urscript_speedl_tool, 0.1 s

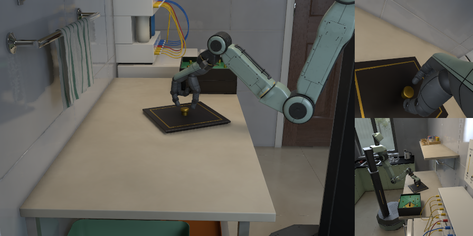R 28 476 1451, 0 100 0, -86 0 50, 27, tips 19 25 149, 20 88 150, 8 52 90, -13 48 80. Base. Camera 1332, 0 34 94, 100 0 0

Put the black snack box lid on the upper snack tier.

speedl(in_tool([0.004, 0.016, 0.072, -0.08, -0.03, -0.09]), a=5)
rq_move(202)
set_thumb([-0.001, 0.018, 0.000])
set_index([0.004, -0.034, 0.001])
set_middle([0.000, 0.000, 0.000])
set_ring([0.000, 0.000, 0.000])
set_base([0.000, 0.000, 0.00])
